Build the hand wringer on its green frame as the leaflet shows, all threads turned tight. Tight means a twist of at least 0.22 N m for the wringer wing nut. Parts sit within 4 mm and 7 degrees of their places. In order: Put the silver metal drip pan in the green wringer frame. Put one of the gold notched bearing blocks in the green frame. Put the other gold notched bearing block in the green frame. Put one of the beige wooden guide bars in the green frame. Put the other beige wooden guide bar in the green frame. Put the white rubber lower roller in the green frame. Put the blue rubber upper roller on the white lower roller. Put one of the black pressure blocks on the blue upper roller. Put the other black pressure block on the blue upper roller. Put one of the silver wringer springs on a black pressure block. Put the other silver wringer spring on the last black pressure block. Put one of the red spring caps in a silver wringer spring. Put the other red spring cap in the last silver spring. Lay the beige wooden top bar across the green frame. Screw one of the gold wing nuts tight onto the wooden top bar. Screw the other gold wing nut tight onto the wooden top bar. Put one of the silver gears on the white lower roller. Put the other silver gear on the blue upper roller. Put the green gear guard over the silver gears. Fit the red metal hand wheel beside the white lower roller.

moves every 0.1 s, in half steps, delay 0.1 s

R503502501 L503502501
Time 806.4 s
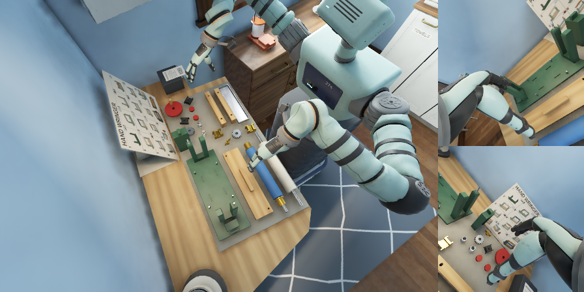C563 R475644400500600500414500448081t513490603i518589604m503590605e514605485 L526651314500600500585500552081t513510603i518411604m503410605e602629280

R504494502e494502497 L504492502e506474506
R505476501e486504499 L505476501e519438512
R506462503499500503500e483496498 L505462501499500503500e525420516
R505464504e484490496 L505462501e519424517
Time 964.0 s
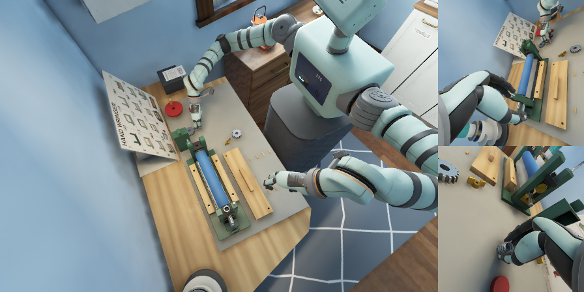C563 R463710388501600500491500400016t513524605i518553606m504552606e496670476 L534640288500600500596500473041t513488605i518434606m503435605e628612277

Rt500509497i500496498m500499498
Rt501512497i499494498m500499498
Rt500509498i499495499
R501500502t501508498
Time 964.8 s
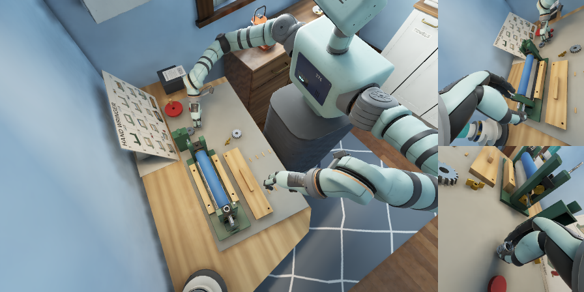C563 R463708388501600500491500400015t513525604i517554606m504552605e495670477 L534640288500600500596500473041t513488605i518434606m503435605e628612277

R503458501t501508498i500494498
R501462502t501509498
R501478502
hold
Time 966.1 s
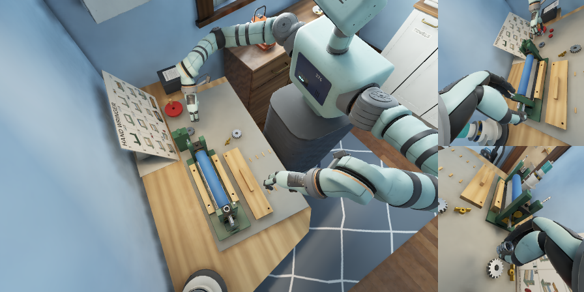C563 R464683380501600500500500400015t513526604i518553605m504552605e489656469 L534640288500600500596500473041t513488605i518434606m503435605e628612277

R505416456499484498500
R506420450500484500500
R506440439500478500500
R507464424499474498500
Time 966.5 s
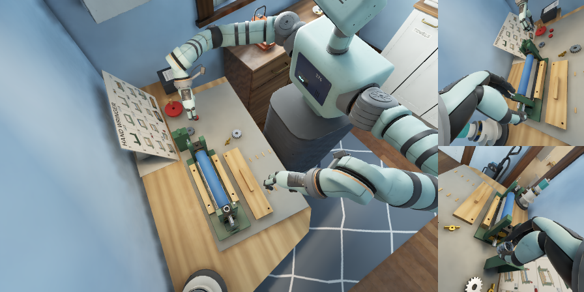C563 R464664369502600501512500401015t513526604i518553605m504552605e485645455 L534640288500600500596500473041t513488605i518434606m503435605e628612277

R506484414497470499500
R507500411498470501500
R508524429498476501500
R507544452498484501500
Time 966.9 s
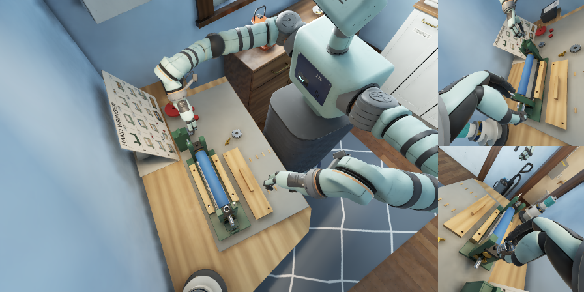C563 R466659350504600501534500406015t513526604i518553605m504552605e487640432 L534640288500600500596500474041t513488605i518434606m503435605e628612277

R502556480499492503500 L501500506
R502556499
R500536504
hold
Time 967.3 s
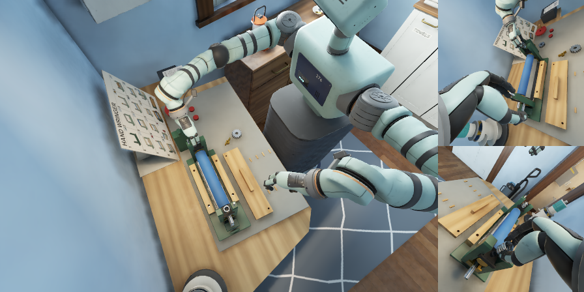C563 R467670344503600501542500409015t513526604i518553605m504552605e490644424 L534640288500600500596500473041t513488605i518434606m503435605e628612277

hold
hold
hold
hold
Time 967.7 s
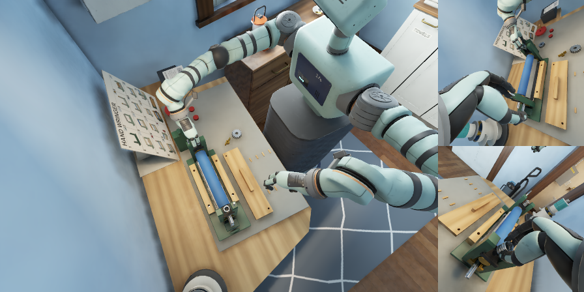C563 R466671343503600501542500409015t513526604i518553605m504552605e490645424 L534640288500600500596500473041t513488605i518434606m503435605e628612277

R501502506
hold
hold
hold
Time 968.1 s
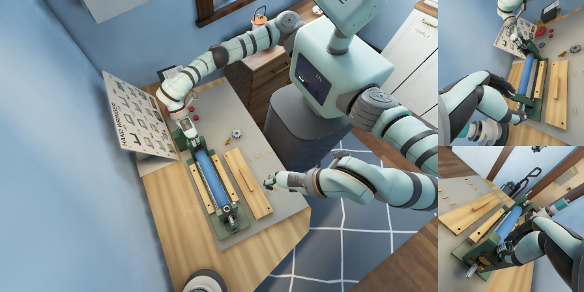C563 R466672344503600501542500409015t513526604i518553605m504552605e490645424 L534640288500600500596500473041t513488605i518434606m503435605e628612277

R503506505
R503510505499500498500
R503514505
R502516503
R502516503
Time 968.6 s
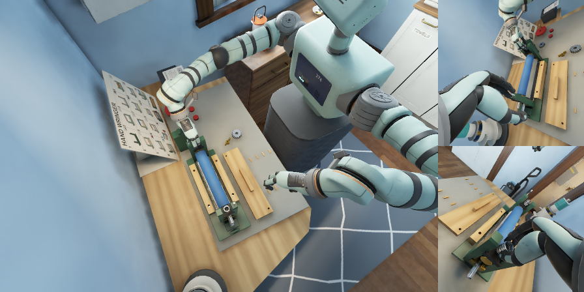C563 R467673344504600501542499409015t513526604i518553605m504552605e490646425 L534640288500600500596500473041t513488605i518434606m503435605e628612277

R502516503
R502512503
hold
hold
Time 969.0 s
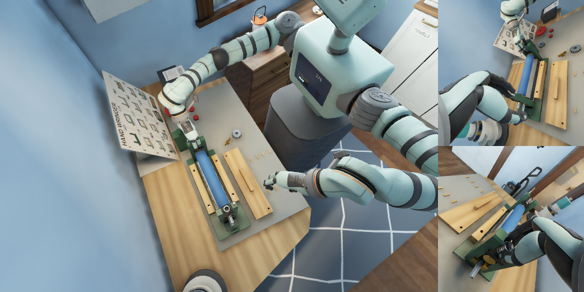C563 R467676344504600501542499409015t513526604i518553605m504552605e490648425 L534640288500600500596500473041t513488605i518434606m503435605e628612277

Rt500505499i500496499m500499500
Rt500499500i500499500m500499500
Ri500501500m500501500
Rt500499500i500502500m500502500
Rt500498500i500503500m500503500
Rt500497500i500503500m500504500
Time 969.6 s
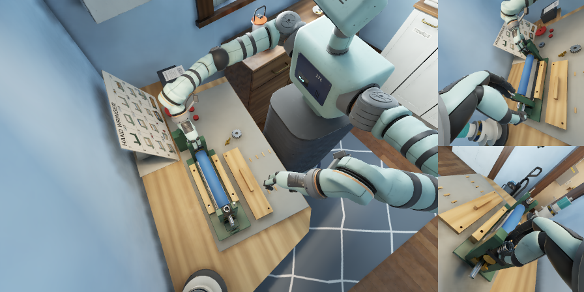C563 R467677344504600501542499409018t513524605i518555605m503553605e490648425 L534640288500600500596500473041t513488605i518434606m503435605e628612277

Rt500496500i500504500m500504500
Ri500502500m500504500
hold
hold
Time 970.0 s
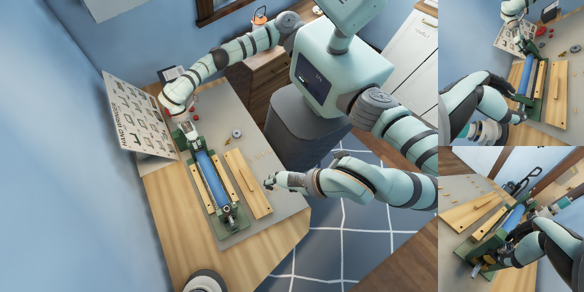C563 R467677344504600501542499409026t512520605i518559605m503558605e490648425 L534640288500600500596500473041t513488605i518434606m503435605e628612277

R502488503
R502464503
R511448512500502500500t500496500i500505500m500505500
R525444527500504500500t500494500i500506500m500506500
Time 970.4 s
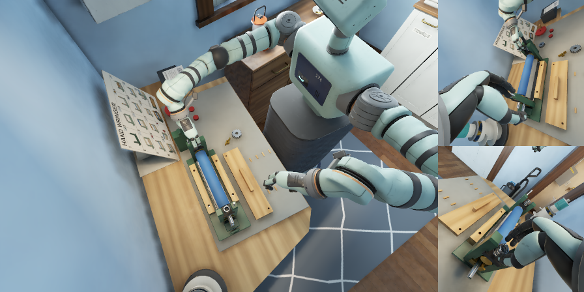C563 R467671344504600501542499409026t512520605i518559605m503559605e490646425 L534640288500600500596500473041t513488605i518434606m503435605e628612277

R537446548500508500500
R547448570500512500500
R545456587500518500500
R533468598500524500500
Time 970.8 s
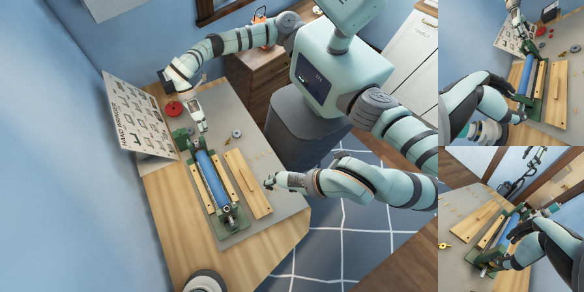C563 R475659356502600500534500406038t512514605i518564605m503564605e486643439 L534640288500600500596500473041t513488605i518434606m503435605e628612277

R514482605501528497500
R494496607501530497500
R479516604502532499500
R469538598502532499500
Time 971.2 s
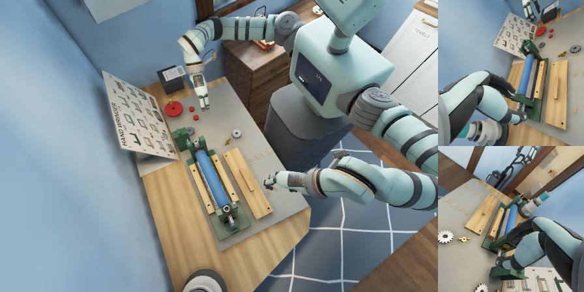C563 R476656379501600499512499401038t512514605i518564605m503565605e486641464 L534640288500600500596500473041t513488605i518434606m503435605e628612277

R463558588502528499500
R459570574503526501500
R459580565501524502500
R458584556501520502500
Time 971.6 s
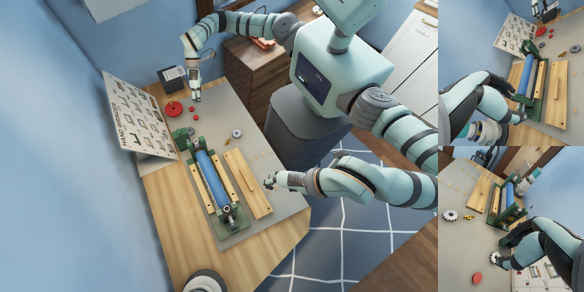C563 R467669396501600500490500400038t512514605i518564605m503565605e492646484 L534640289500600500596500473041t513488605i518434606m503435605e628612277

R458588552501520502500
R459590549501520502500
R461590545501518502500
R463590544501518502500
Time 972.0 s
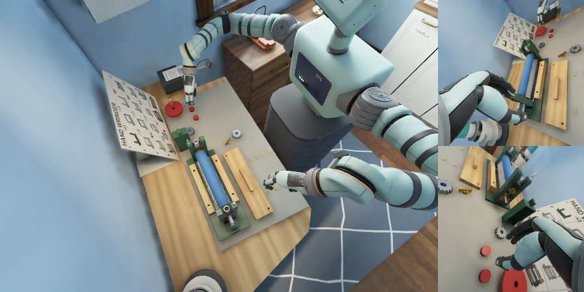C563 R457688408501600500475500403038t512514605i518564605m503565605e498654492 L534640289500600500596500473041t513488605i518434606m503435605e628612277

R470584536501514502500
R481574523501510502500
R493550511
R499522505
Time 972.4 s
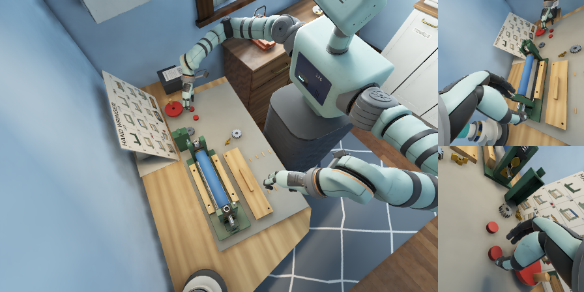C563 R451706414500600500466501406038t512514605i518564605m503565605e502662495 L534640289500600500596500473041t513488605i518434606m503435605e628612277

hold
hold
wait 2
R502502499
R502500496
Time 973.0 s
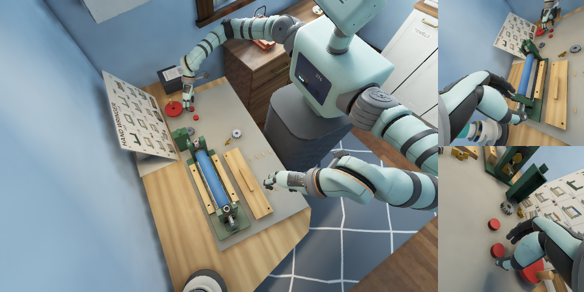C563 R451707415500600501466500406038t512514605i518564605m503565605e502663495 L534640289500600500596500473041t513488605i518434606m503435605e628612277

hold
hold
hold
R501518502
R501532502
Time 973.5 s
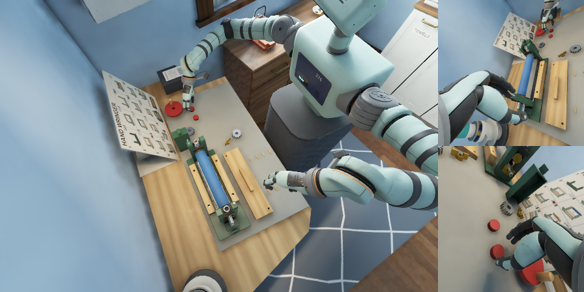C563 R451707414500600501466500406038t512514605i518564605m503565605e502663494 L534640289500600500596500473041t513488605i518434606m503435605e628612277

R501532502
R501524502
R501514502
hold
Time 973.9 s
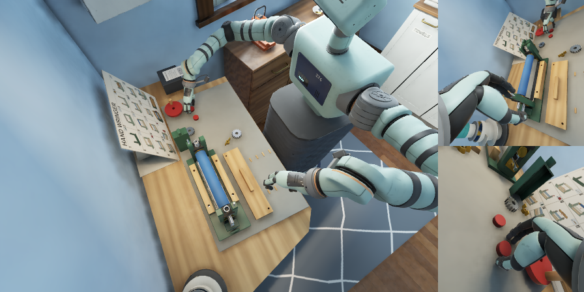C563 R451713414500600501466500406038t512514605i518564605m503565605e503666494 L534640289500600500596500473041t513488605i518434606m503435605e628612277

hold
Rt500504500i500497500m500497500
Rt500506500i500495500m500495500
Ri500495500m500495500
Rt500505500i500495500m500495500
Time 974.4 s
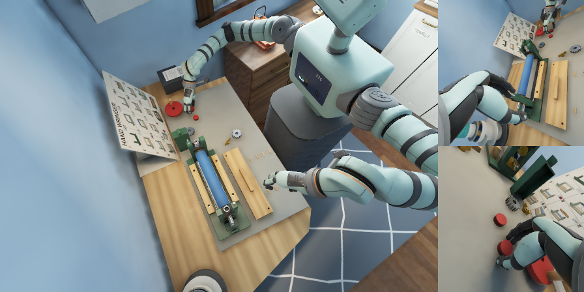C563 R451713414500600501466500406033t512516605i518562605m503562605e503666493 L534640289500600500596500473041t513488605i518434606m503435605e628612277

Rt500505500i500494500m500495500
Ri500494500m500495500
Rt500499500i499499500m500494500
Rt500504499i499496499m500499499
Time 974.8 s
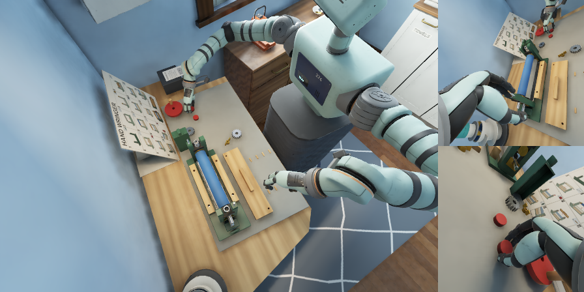C563 R451713414500600501466500406024t512520605i518558606m503557606e503666493 L534640289500600500596500473041t513488605i518434606m503435605e628612277

Rt501512497i499492498m500498499
Rt502520495i500488497m500497498
Rt502516496i500491498
R503494501i500490497m500495498
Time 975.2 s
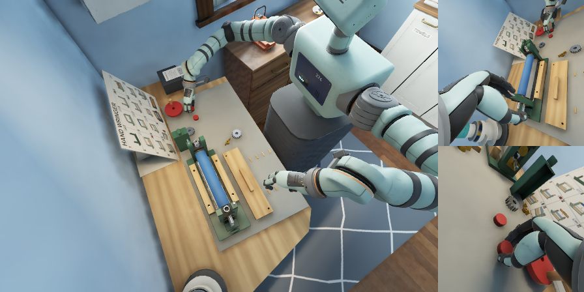C563 R451713414500600501466500406023t512521605i518556606m503556605e503666494 L534640289500600500596500473041t513488605i518434606m503435605e628612277

R502486499t501515496
R500474500i499489497
R501462502t501516496
R503458501
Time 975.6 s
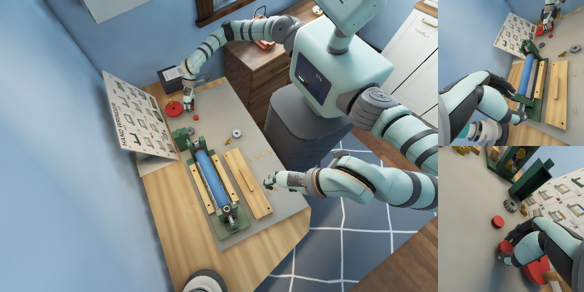C563 R451710414500600501466501406022t512522605i519556606m503556605e502665494 L534640289500600500596500473041t513488605i518434606m503435605e628612277

R503464501t502517495
R501478502i499488496
hold
Rt502517495m501494498
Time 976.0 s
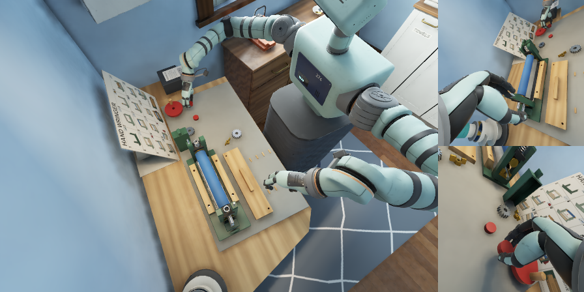C563 R451702414500600501466500406022t512522605i518557606m503556605e501660495 L534640289500600500596500473041t513488605i518434606m503435605e628612277

R503502501
R503496498t502518494i499487496
R507472480499494498500t502519494
R511446459499488498500
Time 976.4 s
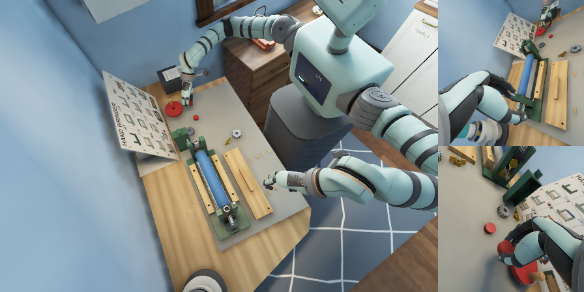C563 R451702414500600501466500406022t512522605i518556605m504556605e501660495 L534640289500600500596500473041t513488605i518434606m503435605e628612277

R512428445500482500500
R514420439500480500500t502520494
R514416436499480498500
R514416436499480498500
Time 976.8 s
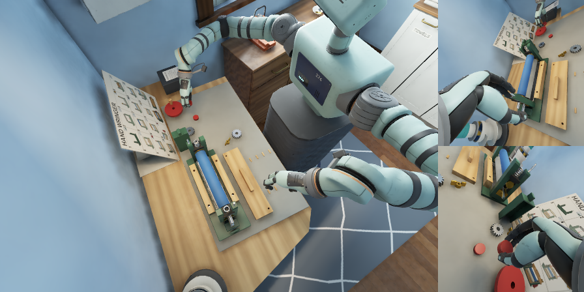C563 R453687403500600500478501402022t512522604i518556605m504556605e495655487 L534640289500600500596500473041t513488605i518434606m503435605e628612277

R515418438499480498500
R516420435499478498500
R517430428497476499500
R519442420497476499500
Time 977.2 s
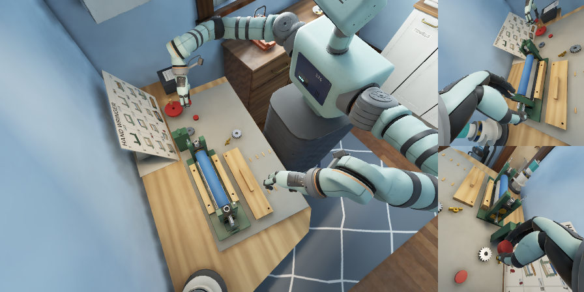C563 R457668388502600500494500400022t512522604i518556605m504556605e488647473 L534640289500600500596500473041t513488605i518434606m503435605e628612277

R520466410499472498500
R522490402500468500500
R524500397498468501500
R523504399497468499500
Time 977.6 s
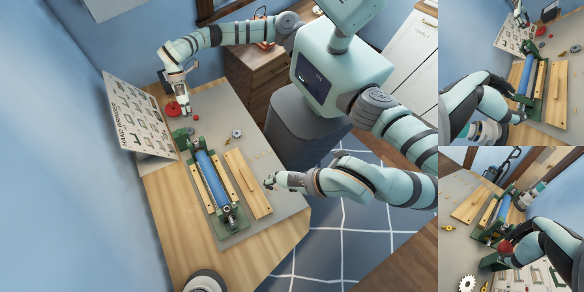C563 R461659368503600501517500401022t512522604i518556605m504556605e485642451 L534640288500600500596500474041t513488605i518434606m503435605e628612277

R523514406499470498500
R519526420499476498500
R513546454498486501500
R506556483498494504500
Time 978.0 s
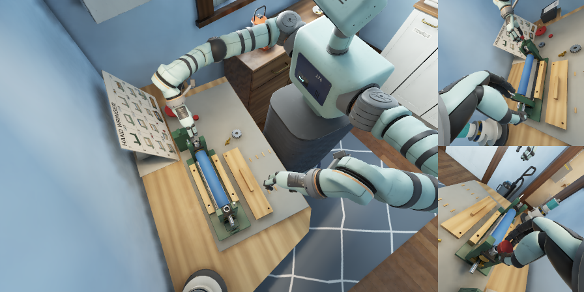C563 R466662347506600501539499408022t512522604i518556605m504556605e489640426 L534640288500600500596500473041t513488605i518434606m503435605e628612277

R502538499
hold
hold
R502502503500500500500
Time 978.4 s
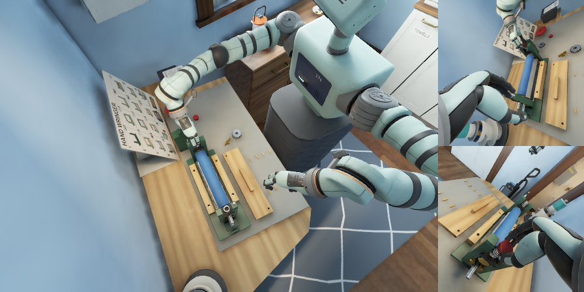C563 R466670344504600501541499409022t512522604i518556605m504556605e490644424 L534640289500600500596500473041t513488605i518434606m503435605e628612277

hold
R502502503
R502504503497500499500
R505506504496500500500
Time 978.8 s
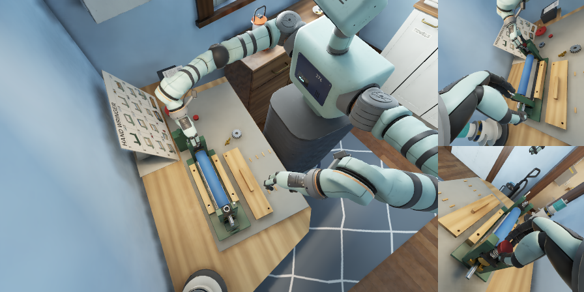C563 R466670344504600501541499409022t512522604i518556605m504556605e490644424 L534640288500600500596500474041t513488605i518434606m503435605e628612277

R505510504
R503512505
R502512503
R502512503
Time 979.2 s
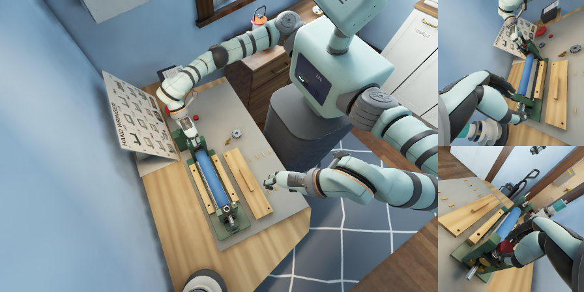C563 R467672344504600499541497409022t512522604i518556605m504556605e490646425 L534640288500600500596500473041t513488605i518434606m503435605e628612277

R502508503
hold
hold
hold
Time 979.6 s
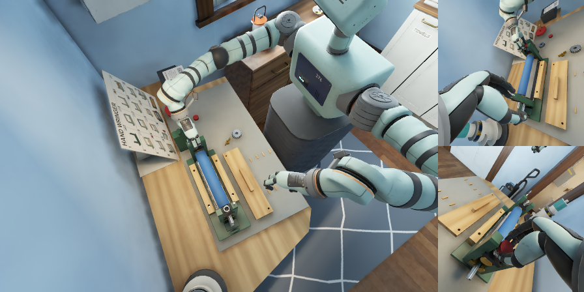C563 R467673344504600499541497409022t512522604i518556605m504556605e490647425 L534640288500600500596500473041t513488605i518434606m503435605e628612277

hold
hold
R501504506
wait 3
Rt502510497i499493498m500497499 Lt500498500i500501500m500501500
Rt500499500i500499500m500499500
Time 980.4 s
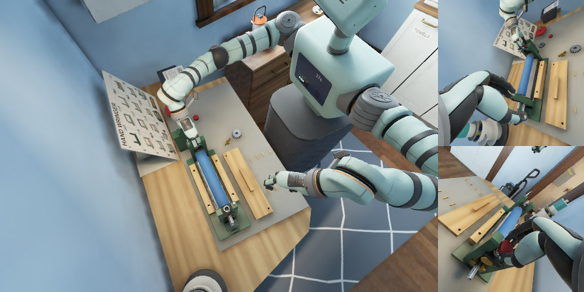C563 R467673344504600499541497409022t512522604i518556605m504556605e490647426 L534640288500600500596500473041t513488605i518434606m503435605e628612277

Ri500501500m500501500
Rt500499500i500502500m500502500
Rt500499500i500502500m500503500
Rt500498500i500503500m500503500
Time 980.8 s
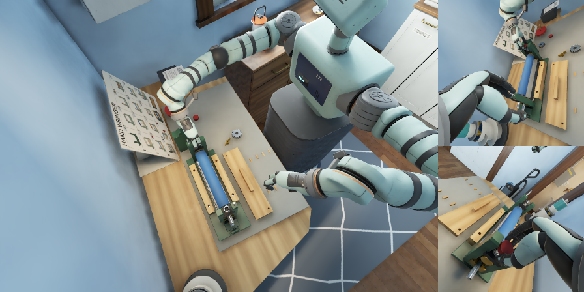C563 R467673344504600499541497409025t512520605i518558606m503557605e490647426 L534640288500600500596500473038t513486605i518435606m503436605e628612277

Rt500494500i500505500m500505500
Rt500496500i500504500
hold
hold
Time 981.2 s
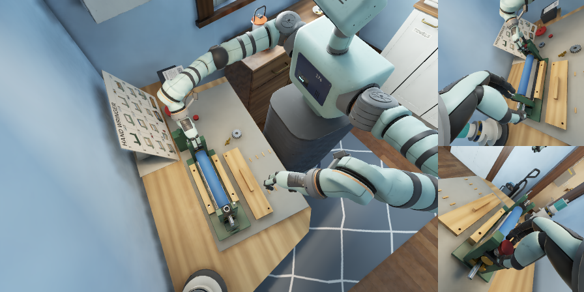C563 R467673344504600499541497409034t512516605i518563606m503562605e490647426 L534640288500600500596500473038t513486605i518435606m503436605e628612277

Rt501500500
hold
L492508518
L475522542498504501500
L462534563497506502500
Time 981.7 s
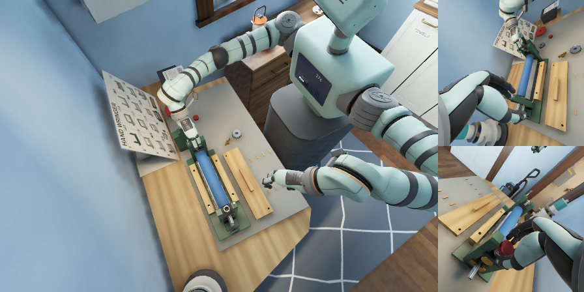C563 R467673344504600499541497409035t513515604i518563606m503563605e490647426 L533641291500600500596500473038t513486605i518435606m503436605e627612276

L453540575497506502500
R502488503 L449542580497506502500
R503466505 L450544582498506501500
R509450520500504500500 L450544582497506502500
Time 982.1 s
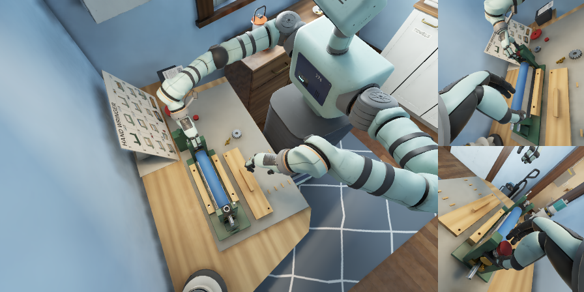C563 R467671344504600499541497409035t513515604i518563606m503563605e490647426 L522650307499600497595500468038t513486605i518435606m503436605e615612274

R518444543500510500500 L450542582498506504500e413496508
R523444565500516500500 L451542583498506504500
R530444580500518500500 L451542583497506502500
R534444587500520500500 L448544583497506502500
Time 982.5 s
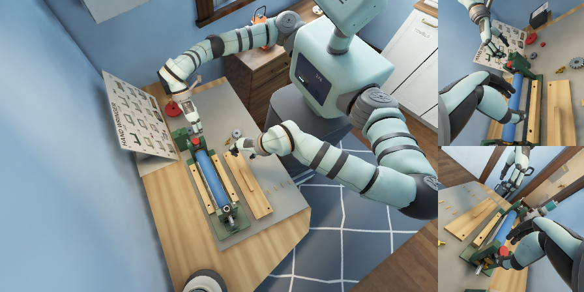C563 R470659355503600499533498406035t513515604i518563606m503563605e486643437 L510659324498600495593500464038t513486605i518435606m503436605e596612276

R535444586502520499500 L449544580498506504500
R534444584502520499500 L451544579498506504500
R534444584501520497500 L451544579498506504500
R534446587501520497500 L451544579498506504500
